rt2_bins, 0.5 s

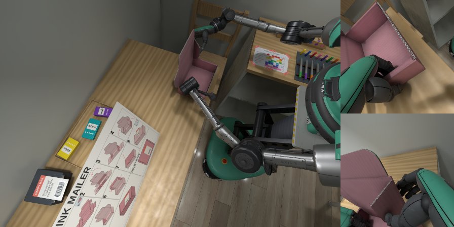R 565 -199 946, 0 86 -51, 100 -2 -2, 44, tips 15 16 124, 21 74 126, 4 74 125, -12 75 122, -28 77 109. L 494 3 820, 1 17 -99, 5 98 17, 4, tips 15 -50 122, 21 -68 124, 4 -69 123, -13 -69 121, -27 -87 110. Base. Camera 472 417 1570, 11 -36 -93, -93 -36 2

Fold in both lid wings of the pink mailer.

0 128 129 128 128 128 128 158 128 130 128 128 125 128 128 126 128 128 125 128 128 126 128 128 128 128 128 128 128 255 128 128 128 128 128 128 128 128 128 128 128 128 128 128 128 128 128 128
